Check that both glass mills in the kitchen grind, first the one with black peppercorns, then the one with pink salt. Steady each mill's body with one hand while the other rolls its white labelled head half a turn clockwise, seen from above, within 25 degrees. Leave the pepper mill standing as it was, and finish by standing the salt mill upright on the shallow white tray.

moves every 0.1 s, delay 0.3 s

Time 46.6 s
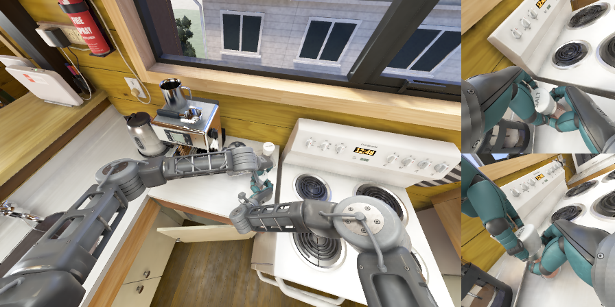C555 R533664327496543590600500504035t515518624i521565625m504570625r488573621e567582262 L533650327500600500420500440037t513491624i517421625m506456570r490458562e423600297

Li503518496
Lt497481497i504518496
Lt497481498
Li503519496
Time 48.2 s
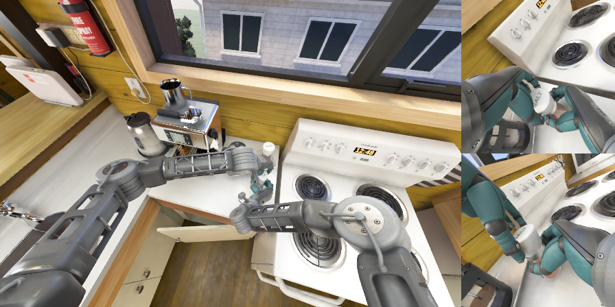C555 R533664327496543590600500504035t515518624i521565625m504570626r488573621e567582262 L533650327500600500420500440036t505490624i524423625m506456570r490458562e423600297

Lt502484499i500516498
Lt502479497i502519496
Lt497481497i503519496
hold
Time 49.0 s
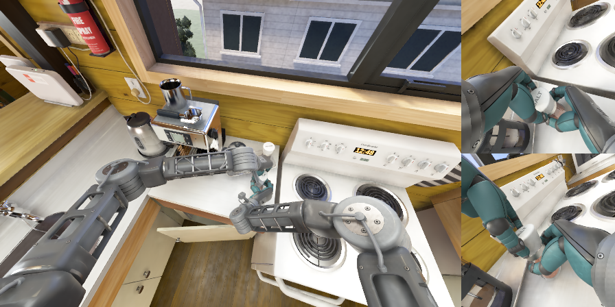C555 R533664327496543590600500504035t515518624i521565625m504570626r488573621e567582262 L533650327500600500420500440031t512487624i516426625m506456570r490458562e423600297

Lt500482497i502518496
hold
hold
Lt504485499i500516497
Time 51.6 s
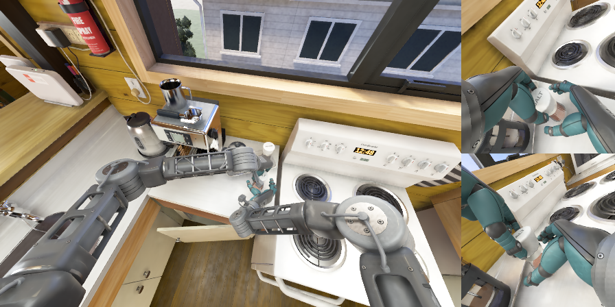C555 R533663324496543590600500504095t515491623i521601625m504601625r487600622e567582262 L533650327500600500420500440032t515488624i515426625m506457573r490460565e423600297

R499497488t500501500 L501468524500488500500m500500497r500500497
R499498492 L499470536501485500500t501487499m500500497r500500497
R499498492 L497480542500484500500e513486505
R500499495 L497489539500485500500m500500497r500499497
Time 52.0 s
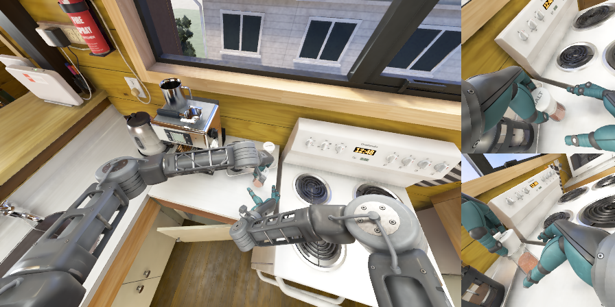C555 R533660314496543590600500505096t515491624i521601626m504603625r487603622e570579262 L533643331500600500424500435031t515487624i515426625m506457569r490460561e424599298

L495494534501487500500
L495500529501489500500
L494504527500490500500m500499498r500499499
L495510523500491500500
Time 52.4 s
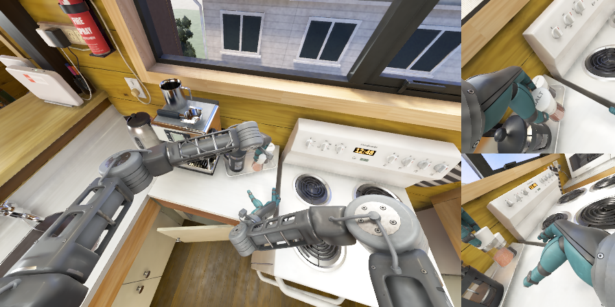C555 R533659311496543590600500504095t515492624i521601626m504603625r487603622e571579262 L532636347500600500441500419031t515487625i515426625m506456566r490459558e429593300

R500500500 L495514519501492500500
L497517511501495500500m500499499r500499499
L499515505500497500500
L499509501
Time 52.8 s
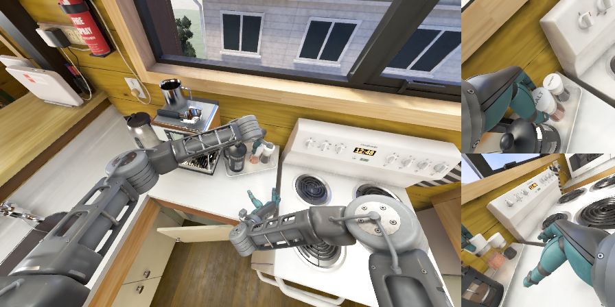C555 R533659311496543590600500504095t515492624i521601626m504603625r487603622e571579262 L529639358500600500453500412032t515487625i515426625m506456563r490458556e433593300

hold
hold
hold
R500500500 L500505502
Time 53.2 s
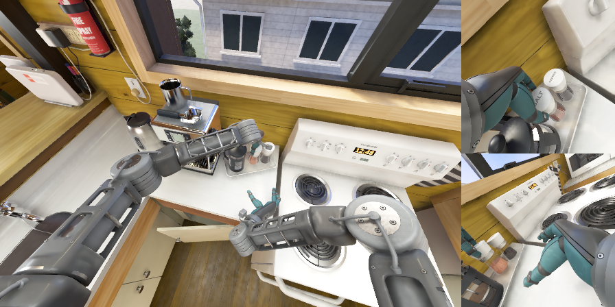C555 R533660311496543590600500504095t515492624i521601626m504603625r487603622e571579262 L529644360500600500457500410032t515487625i515426625m506455563r490457555e435596299

L500511504
L500511503
L500508502
L500506501
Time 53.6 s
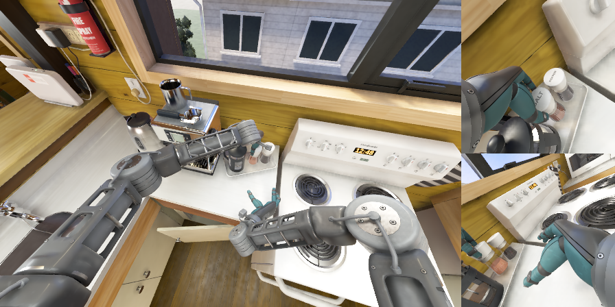C555 R533660311496543590600500504095t515492624i521601626m504603625r487603622e571579262 L529645361500600500457500410032t515487625i515426625m506455563r490457555e435596299

L500505501
L500503500
hold
hold
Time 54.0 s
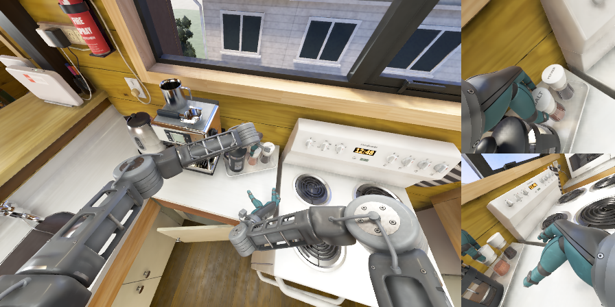C555 R533660311496543590600500504095t515492624i521601626m504603625r487603622e571579262 L529649362500600500457500410032t515487625i514426625m506455563r490457555e436598298

Lt500494499i501506499
Lt500501500i500501500
L500501499t500502500i500498500
L500500499t500504500i500496500e499496502
L500499499t500509500i500486500m500501503r500501503
L499497501t500512500i500482500m500501506r500502506
L499493500t500507500i500487500r500502508
L500487500t500502500m500500506
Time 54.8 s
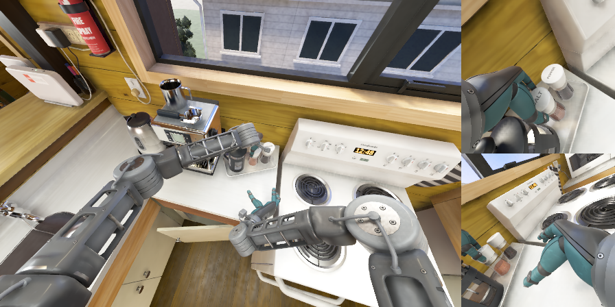C555 R533660311496543590600500505095t515492624i521601626m504603625r487603622e571579262 L529649361500600500457500410036t515490624i514424626m506455563r490457555e436597298

L500475500i501500500m500500505r500501504
L500465501m500501505r500500503
L500463501r500500502
L501465500
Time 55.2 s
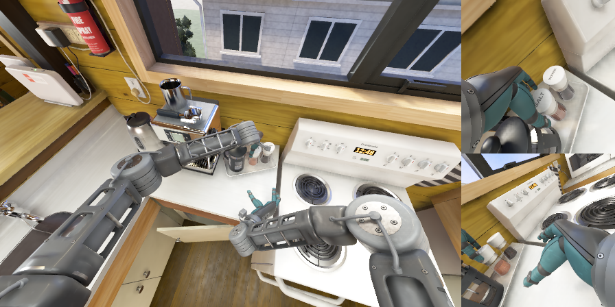C555 R533659311496543590600500505095t515492624i521601626m504603625r487603622e571579262 L528646362500600500457500410053t515500624i514407626m506456569r490459563e435595299

L500473500
L500481500
L500491500
hold
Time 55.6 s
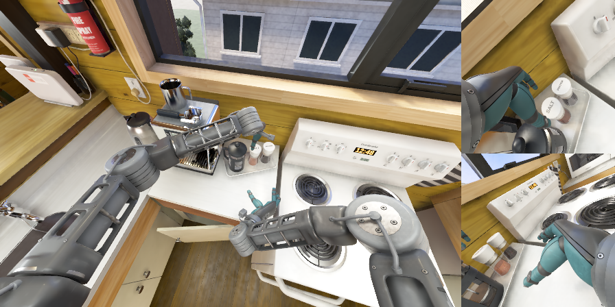C555 R533659311496543590600500504095t515492624i521601626m504603625r487603622e571579262 L529631362500600500457500410052t515499624i515408626m506457574r490460566e435590300

L500500500
hold
hold
hold
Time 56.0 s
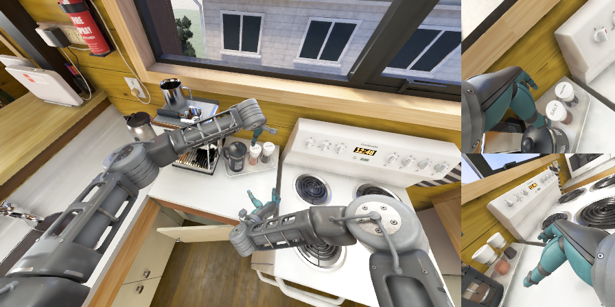C555 R533659311496543590600500504095t515492624i521601626m504603625r487603622e571579262 L529626362500600500457500410052t515499624i515408626m506457574r490460566e435588301

hold
hold
hold
hold
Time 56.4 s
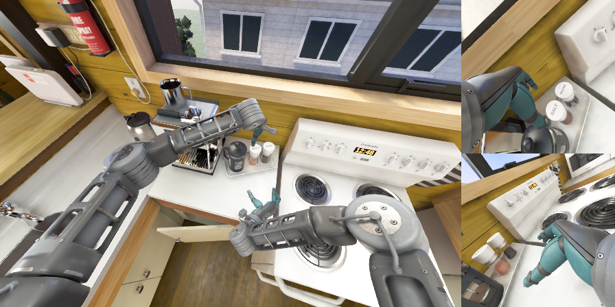C555 R533659311496543590600500504095t515492624i521601626m504603625r487603622e571579262 L529625362500600500457500410052t515499624i515408626m506457574r490460566e435588301

hold
hold
hold
hold
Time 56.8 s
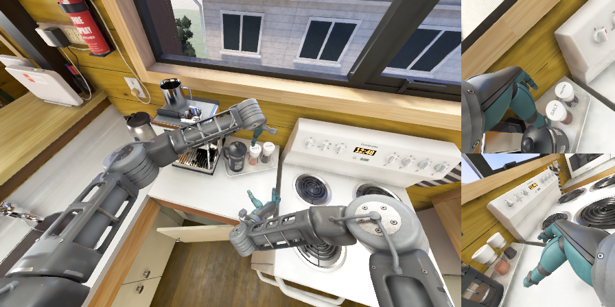C555 R533659311496543590600500504095t515492624i521601626m504603625r487603622e571579262 L529625362500600500457500410052t515499624i515408626m506457574r490460566e435588301

done
